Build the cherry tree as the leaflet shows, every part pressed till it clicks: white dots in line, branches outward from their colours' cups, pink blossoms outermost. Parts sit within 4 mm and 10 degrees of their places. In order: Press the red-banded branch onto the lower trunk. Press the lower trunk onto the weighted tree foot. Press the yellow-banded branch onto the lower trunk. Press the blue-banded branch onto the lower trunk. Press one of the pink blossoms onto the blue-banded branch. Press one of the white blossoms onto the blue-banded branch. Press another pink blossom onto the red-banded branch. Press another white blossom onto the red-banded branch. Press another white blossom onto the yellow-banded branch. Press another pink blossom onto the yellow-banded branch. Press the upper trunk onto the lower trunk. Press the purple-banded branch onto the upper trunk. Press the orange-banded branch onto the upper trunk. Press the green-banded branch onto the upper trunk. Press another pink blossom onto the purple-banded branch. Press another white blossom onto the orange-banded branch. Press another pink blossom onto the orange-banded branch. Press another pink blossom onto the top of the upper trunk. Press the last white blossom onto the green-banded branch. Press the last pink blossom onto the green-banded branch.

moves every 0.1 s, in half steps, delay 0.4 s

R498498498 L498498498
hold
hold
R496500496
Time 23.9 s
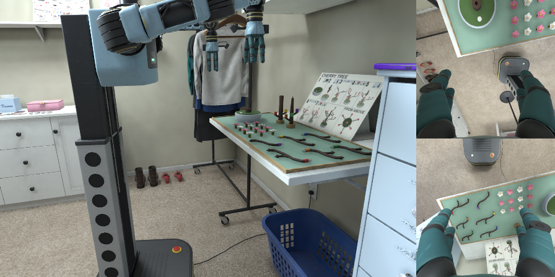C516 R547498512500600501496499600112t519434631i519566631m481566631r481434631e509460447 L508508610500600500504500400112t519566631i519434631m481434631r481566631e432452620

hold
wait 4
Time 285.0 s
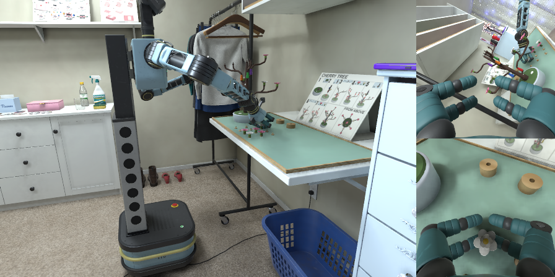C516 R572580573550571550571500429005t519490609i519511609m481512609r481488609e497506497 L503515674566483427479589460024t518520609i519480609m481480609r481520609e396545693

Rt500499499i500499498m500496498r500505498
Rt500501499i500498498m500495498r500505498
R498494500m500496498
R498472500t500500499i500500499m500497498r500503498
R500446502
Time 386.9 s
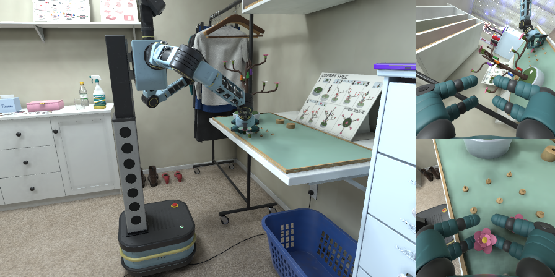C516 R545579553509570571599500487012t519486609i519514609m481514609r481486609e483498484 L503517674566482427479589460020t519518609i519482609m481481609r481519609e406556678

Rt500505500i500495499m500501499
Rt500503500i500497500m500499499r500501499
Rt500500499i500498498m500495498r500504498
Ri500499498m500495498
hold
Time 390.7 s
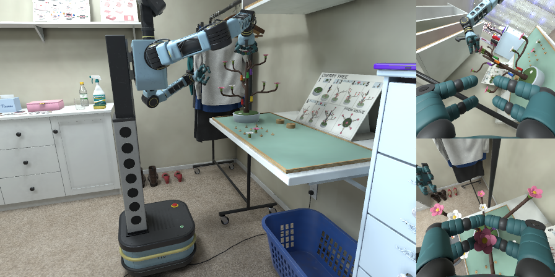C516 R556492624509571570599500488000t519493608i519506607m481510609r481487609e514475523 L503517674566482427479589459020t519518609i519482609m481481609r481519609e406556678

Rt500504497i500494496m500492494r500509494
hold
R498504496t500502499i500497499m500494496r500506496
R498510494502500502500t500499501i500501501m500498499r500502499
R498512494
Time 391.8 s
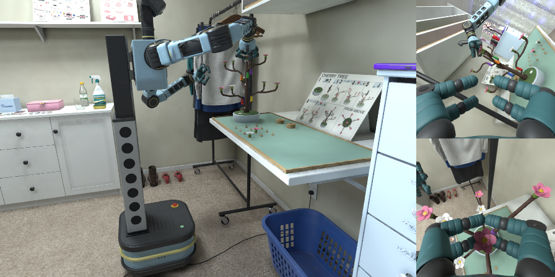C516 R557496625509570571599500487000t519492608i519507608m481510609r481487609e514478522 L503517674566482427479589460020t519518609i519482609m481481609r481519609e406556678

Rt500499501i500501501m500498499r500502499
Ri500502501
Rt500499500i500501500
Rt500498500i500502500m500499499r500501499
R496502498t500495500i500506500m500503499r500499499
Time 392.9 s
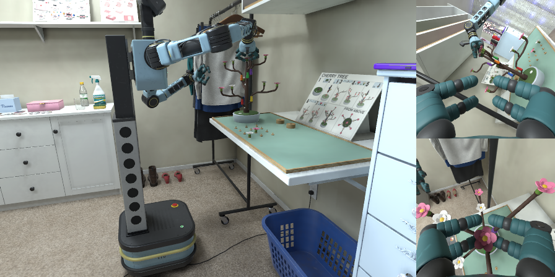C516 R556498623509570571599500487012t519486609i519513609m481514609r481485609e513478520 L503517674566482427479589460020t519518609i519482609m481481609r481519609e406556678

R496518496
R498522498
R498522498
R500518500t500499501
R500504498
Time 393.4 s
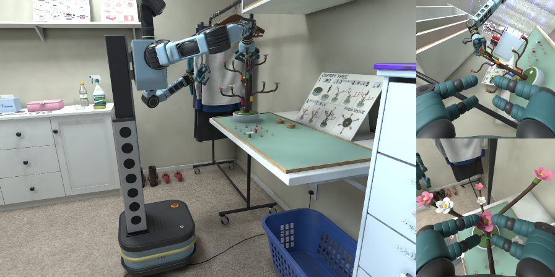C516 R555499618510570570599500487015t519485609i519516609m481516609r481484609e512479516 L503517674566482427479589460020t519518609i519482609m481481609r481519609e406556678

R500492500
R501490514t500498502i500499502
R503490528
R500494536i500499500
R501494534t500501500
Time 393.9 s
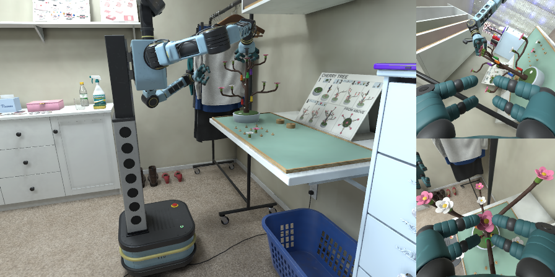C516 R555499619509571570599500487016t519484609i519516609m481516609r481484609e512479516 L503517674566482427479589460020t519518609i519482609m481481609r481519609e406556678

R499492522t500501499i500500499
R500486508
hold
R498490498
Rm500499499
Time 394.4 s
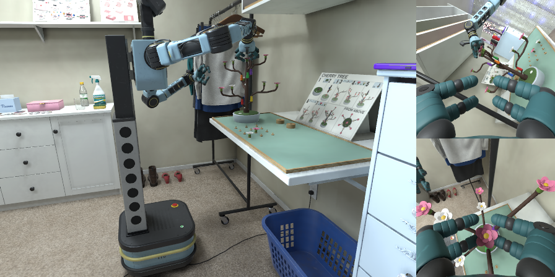C516 R556498625509571570599500487015t519484609i519515609m481516609r481484609e514478522 L503517674566482427479589460020t519518609i519482609m481481609r481519609e406556678

Rr500501499
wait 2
R496504498t500497500i500503500m500502498r500499498
R496510498r500498498e500500500
R494512494m500502498r500498498e498498496
R495508486
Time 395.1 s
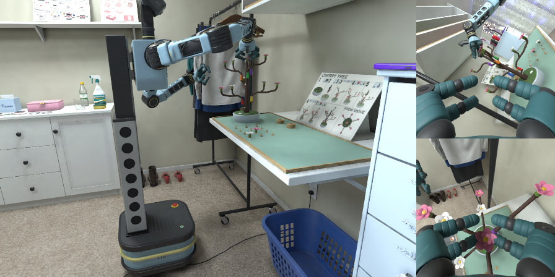C516 R556497625509570570599500487015t519484609i519516609m481517610r481483610e514478522 L503517674566482427479589460020t519518609i519482609m481481609r481519609e406556678

R495502474m500500501
R496496464m500500501r500500501
R494476460
R494456456
R499446434
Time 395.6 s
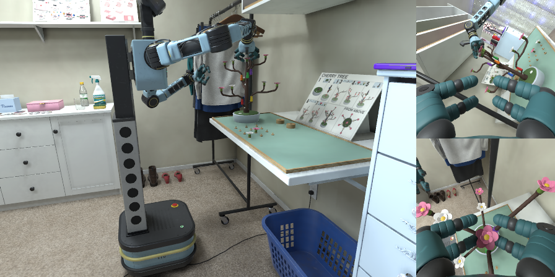C516 R556499622509571570599500487021t519481609i519518609m481519609r481481608e513478520 L503517674566482427479589460020t519518609i519482609m481481609r481519609e406556678

R502452406500502500500
R503470384500504498500e461504430
R502490372500506498500e453512424
R500514372500506500500e445518422
R497536378500506502500e443530425
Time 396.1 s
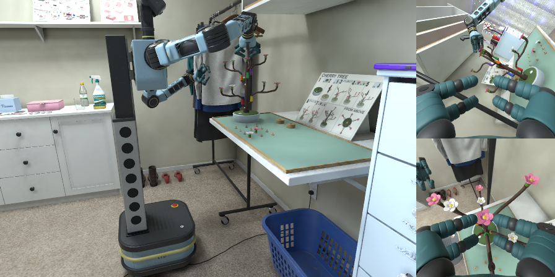C516 R556491611510571570599500486021t519481609i519518609m481519609r481481609e509477512 L503517674566482427479589460020t519518609i519482609m481481609r481519609e406556678

R495558388500506502500
R492576398500506502500
R492590406498506502500
R490598413498508502500
R490602419500508502500
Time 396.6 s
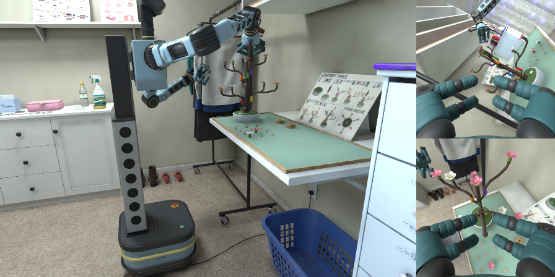C516 R556496582514570570598499481021t519481609i519518609m481519609r481481609e497482495 L503517674566482427479589460020t519518609i519482609m481481609r481519609e406556678

R487604423500508500500
R487606427500506500500
R487608429500506500500
R485608433500508502500
R485610433500508502500
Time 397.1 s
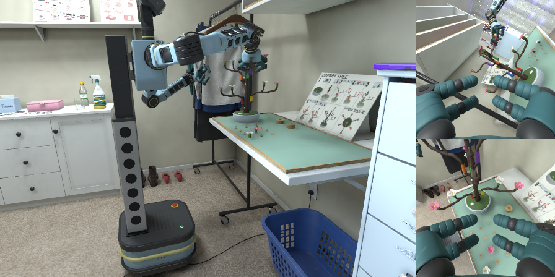C516 R555515566517569570597500476021t519481609i519518609m481519609r481481609e483490484 L503517674566482427479589460020t519518609i519482609m481481609r481519609e406556678

R485610435498508500500
R483610437498508500500
R483610439498510500500
R481610439498510500500
R483606441498510500500
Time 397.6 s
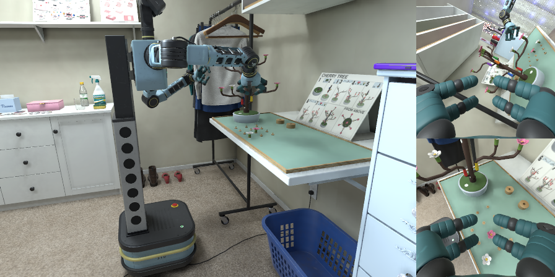C516 R552539551521569569596501471021t519481609i519518609m481519609r481481609e473492479 L503517674566482427479589460020t519518609i519482609m481481609r481519609e406556678

R482600445496510500500
R484582455
R487560467496506500500
R493534482
hold
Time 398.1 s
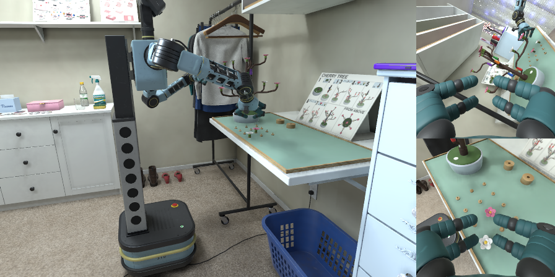C516 R549563538525569567593500464021t519481609i519518609m481519609r481481609e469493478 L503517674566482427479589460020t519518609i519482609m481481609r481519609e406556678

hold
hold
hold
hold
hold
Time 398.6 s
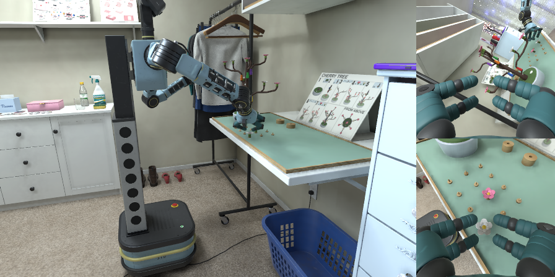C516 R548571533527571565592500462021t519481609i519518609m481519609r481481609e470493478 L503517674566482427479589460020t519518609i519482609m481481609r481519609e406556678

R496498502
hold
hold
R498498502
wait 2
R498510504
R498522508502500500500
R498534508
R500536506
R502530510
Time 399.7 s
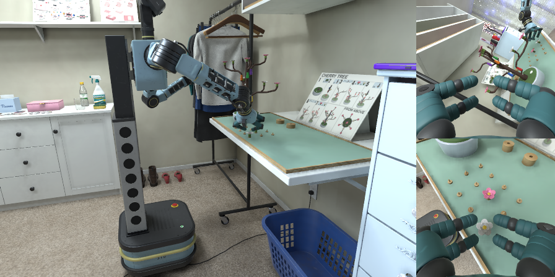C516 R548571534527571565592500462021t519481609i519518609m481519609r481481609e470493478 L503517674566482427479589460020t519518609i519482609m481481609r481519609e406556678

R503524514
R507514522
R509504526
R507500522
R501498512
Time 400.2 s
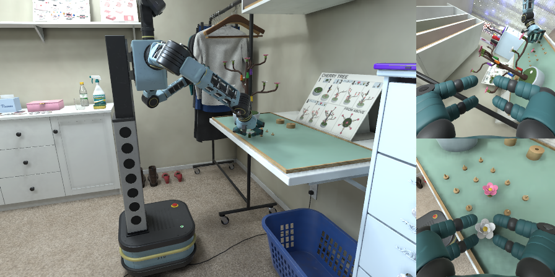C516 R548578536527570566592500462021t519481609i519518609m481519609r481481609e474495480 L503517674566482427479589460020t519518609i519482609m481481609r481519609e406556678

R498498504
hold
hold
hold
hold
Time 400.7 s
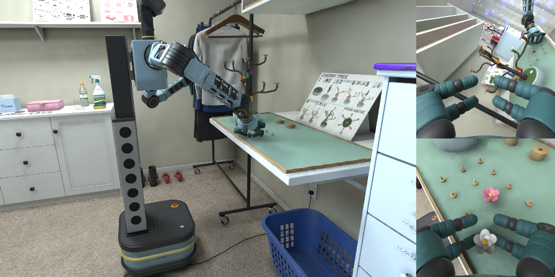C516 R550579539527570566592500462021t519481609i519518609m481519609r481481609e477496481 L503517674566482427479589460020t519518609i519482609m481481609r481519609e406556678

hold
R498500500
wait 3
R498498500t500505500i500495500m500495500r500505500
hold
Rt500505500i500495500m500495500r500505500
Rt500505500i500495500m500495500r500505500
Rt500505500i500495500m500495500r500505500
Rt500505500i500495500m500495500r500503500
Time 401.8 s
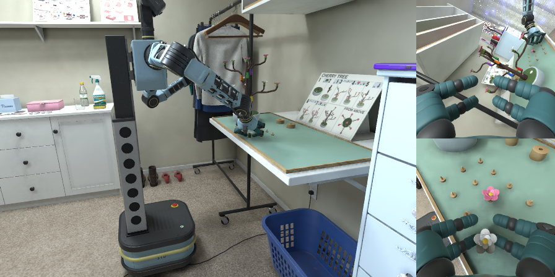C516 R550579539527570566592500462015t519485609i519516609m481516609r481484609e477496481 L503517674566482427479589460020t519518609i519482609m481481609r481519609e406556678

Rt500505500i500495500m500501500r500500499
Rt500505500i500495500m500501499
Rt500504500i500495500
Rt500500499i500499499m500496498r500504498
Ri500499498m500495498
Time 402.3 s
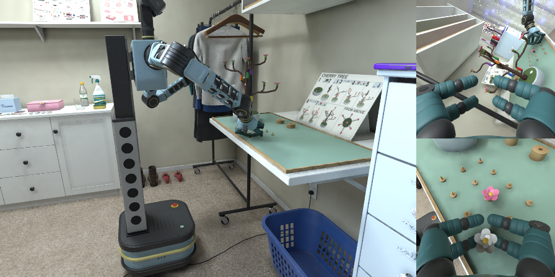C516 R550579539527570566592500462001t519492609i519509609m481512610r481487610e477496481 L503517674566482427479589460020t519518609i519482609m481481609r481519609e406556678

Rt500500498
R498494502
R498472502t500502498i500497497m500494496r500506496
R500442504t500500499i500499499m500497498r500504498
R501410514
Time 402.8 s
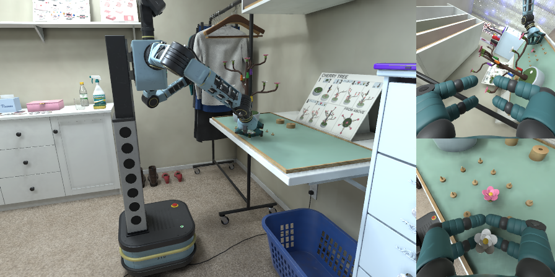C516 R550579539527570566592500462000t519493608i519507608m481511609r481488609e477496481 L503517674566482427479589460020t519518609i519482609m481481609r481519609e406556678

R505390528m500497499
R506380540502498502500t500501500
R508378548
R508378552
R508378554502496500500
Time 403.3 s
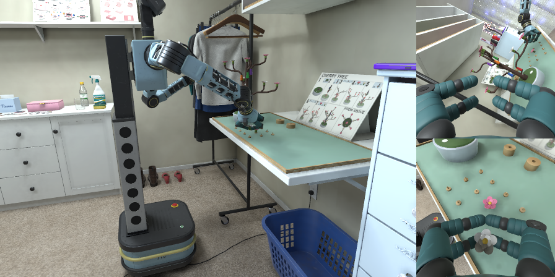C516 R550564542527570566592500462000t519493608i519507608m481511609r481488610e472494479 L503517674566482427479589460020t519518609i519482609m481481609r481519609e406556678

R508378556
R505380558
R505382562
R505384564
R505384566
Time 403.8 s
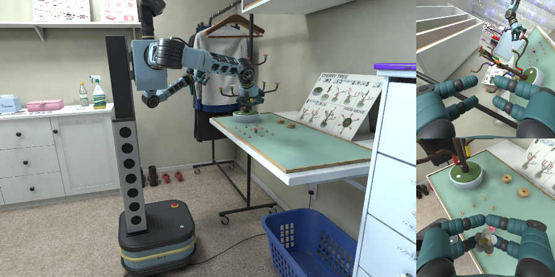C516 R552540552525570567593501463000t519493608i519507608m481511609r481488610e472492479 L503517674566482427479589460020t519518609i519482609m481481609r481519609e406556678

R505384568
R505388570
R503390574e564476541
R504396582500500498500
R506400588500502498500
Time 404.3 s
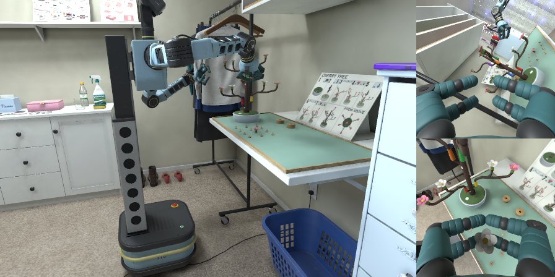C516 R554513567525570567593502464000t519493608i519507608m481511609r481488610e481490483 L503517674566482427479589460020t519518609i519482609m481481609r481519609e406556678

R508416600
R509434609500502498500
R513464613500502498500
R513488609e553476570
R510514583500502498500
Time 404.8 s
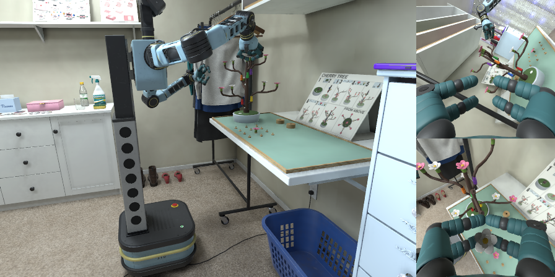C516 R556493584525570566593501463000t519493608i519507608m481511609r481488610e496485494 L503517674566482427479589460020t519518609i519482609m481481609r481519609e406556678

R506526550
R501524520
hold
hold
hold
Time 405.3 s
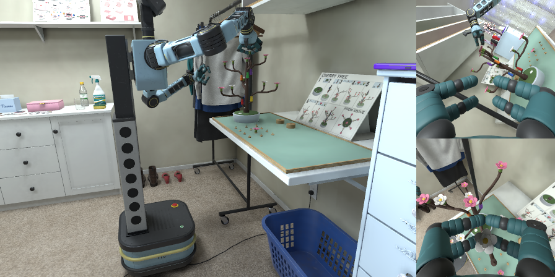C516 R559492605526571565592501462000t519493608i519507608m481511609r481488610e507480507 L503517674566482427479589459020t519518609i519482609m481481609r481519609e406556678

R498500500
R498502500
R496506498
R494510496502502500500
R494514498
R496514498
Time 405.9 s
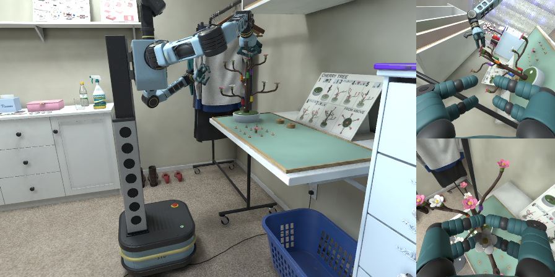C516 R559493605527570566592500462000t519493608i519507608m481511609r481488610e507481507 L503517674566482427479589460020t519518609i519482609m481481609r481519609e406556678

R498512500
R498510500
hold
hold
hold
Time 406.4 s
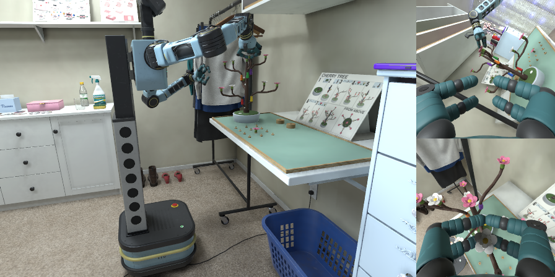C516 R558495604527570566592501461000t519493608i519507608m481511609r481488610e506482506 L503517674566482427479589460020t519518609i519482609m481481609r481519609e406556678

R498502500m500497498r500503498
R496502498t500498500i500502500m500499498r500502498
R491504486498500500500t500494501i500506501m500502499r500499499
R487502473t500492501i500508501m500504500r500497500
R484502463t500493501i500507501m500504500r500497500
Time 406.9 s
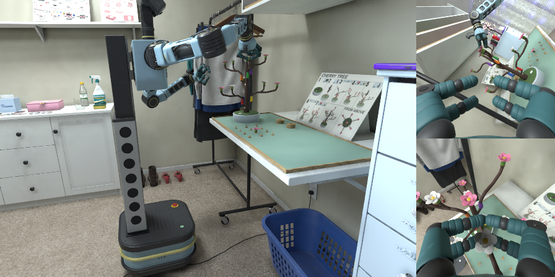C516 R558496605527570566592501461000t519493608i519507608m481511609r481488610e506482506 L503517674566482427479589460020t519518609i519482609m481481609r481519609e406556678

R482500463498498500500r500497500
R487506475
R493512488
R496518498i500501500
R498522500
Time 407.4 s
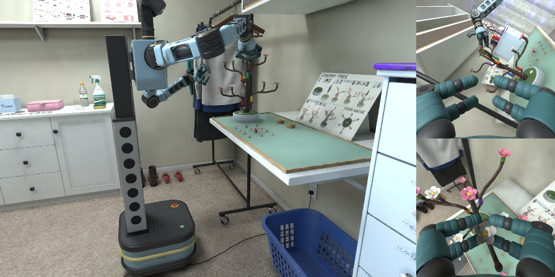C516 R556497599528570565592500461014t519485609i519515609m481515609r481485609e503483502 L503517674566482427479589460020t519518609i519482609m481481609r481519609e406556678

R498522500
Rt500499501
R500506498
R502492502t500498502i500500502
R507490514
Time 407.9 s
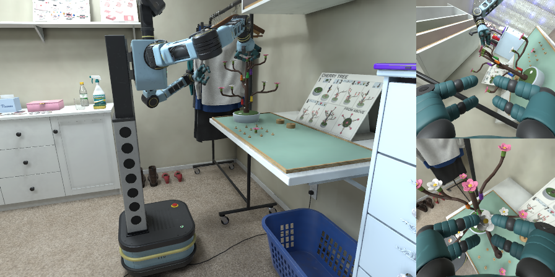C516 R555498598528570566592500462015t519485608i519516608m481516609r481484609e502484500 L502517674566482427479589460020t519518609i519482609m481481609r481519609e406556678

R511492526t500498502i500500502
R511494532
R509494530t500500499i500499500
R505490520t500501499i500500499
R502486510
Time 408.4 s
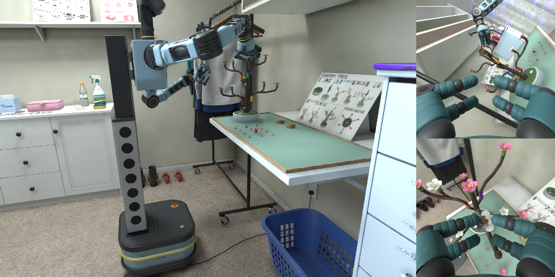C516 R556498599527571565592500462016t519484609i519516609m481516609r481484609e504484503 L503517674566482427479589460020t519518609i519482609m481481609r481519609e406556678

R498488502
hold
Rr500501500
Rr500501499
Rm500499500
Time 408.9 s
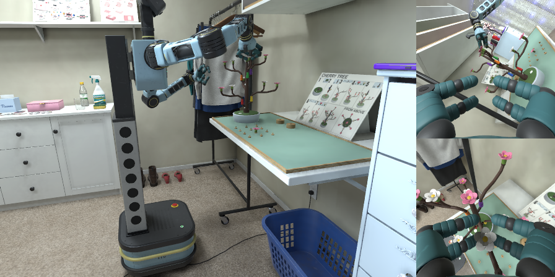C516 R558496604527571565592500462016t519484609i519516609m481516609r481484609e507483506 L503517674566482427479589460020t519518609i519482609m481481609r481519609e406556678

hold
R498496500
Rt500497500i500503500m500502499r500499498
R498504500
R496512498i500502500m500503499r500499498
R494512494r500499499
R493508488m500501500
R489502475r500499501e485498479
R485496465r500500501
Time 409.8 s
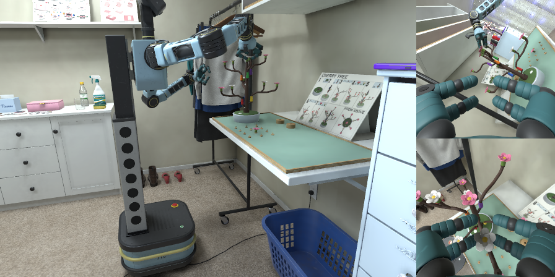C516 R558496604527571565592500462021t519481609i519518609m481518609r481482608e507483506 L503517674566482427479589460020t519518609i519482609m481481609r481519609e406556678

R484476459
R486462453500498500500
R489472431500494500500
R490502405500490500500
R493544394500486500500
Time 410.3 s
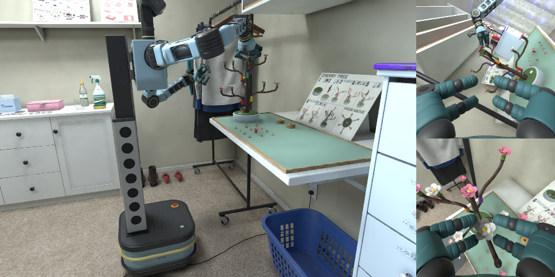C516 R556497599527571565592500462021t519481609i519518609m481519609r481481609e503483501 L503517674566482427479589460020t519518609i519482609m481481609r481519609e406556678

R494574398502486500500
R500598412502486502500
R501610426500488502500
R505616436498488502500
R506620444498490500500
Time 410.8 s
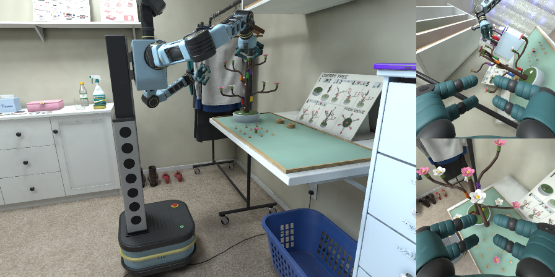C516 R554501579522570568595500469021t519481609i519518609m481519609r481482609e493487491 L503517674566482427479589460020t519518609i519482609m481481609r481519609e406556678

R506622448500490500500
R506624452500490500500
R506624454498492500500
R506626456498492500500
R504626458498492500500
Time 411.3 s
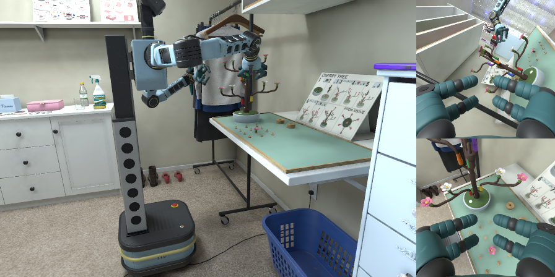C516 R556524567516570570597501477021t519481609i519518609m481519609r481482609e484492484 L503517674566482427479589460020t519518609i519482609m481481609r481519609e406556678

R504624462498492500500
R502620464498494500500e518520511
R501612466498496498500e517520513
R501592472498496498500e515520513
R499568478e514516511
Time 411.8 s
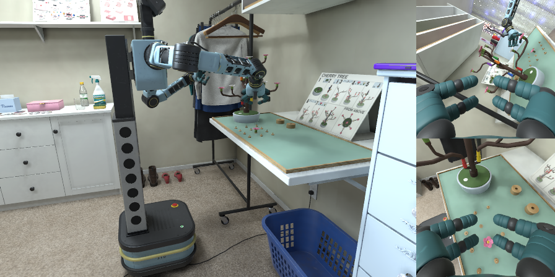C516 R557552557511570571599501484021t519481609i519518609m481519609r481482609e484496485 L503517674566482427479589460020t519518609i519482609m481481609r481519609e406556678

R499540488
hold
hold
hold
hold
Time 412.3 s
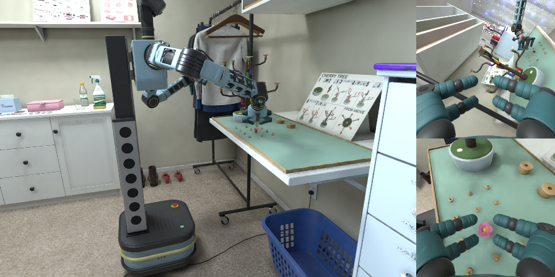C516 R558571551510570571599500486021t519481609i519518609m481519609r481482609e488500487 L503517674566482427479589460020t519518609i519482609m481481609r481519609e406556678

R498510504498500500500
R496522506
R496532506
R496534506
R500530510
R499524516
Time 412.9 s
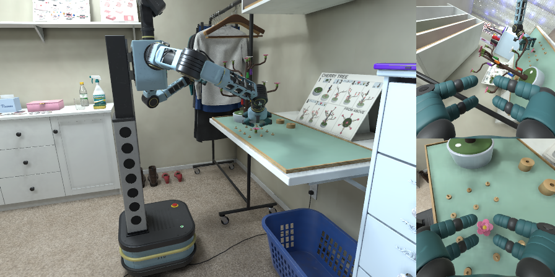C516 R558572552510570570599500486021t519481609i519518609m481519609r481482609e488501488 L503517674566482427479589460020t519518609i519482609m481481609r481519609e406556678

R501512524
R501504528
R501500522
hold
hold
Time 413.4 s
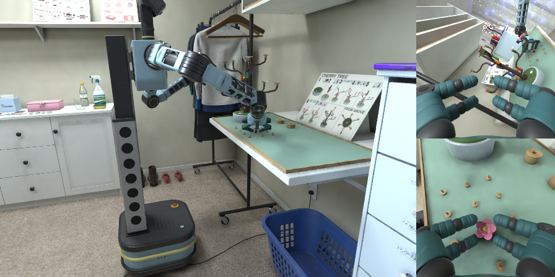C516 R558579554509571570599500486021t519481609i519518609m481519609r481482609e491503490 L503517674566482427479589460020t519518609i519482609m481481609r481519609e406556678

R498498502
hold
Rt500505500i500495500m500495500r500505500
hold
Rt500505500r500505500
Rt500505500i500495500m500495500r500505500
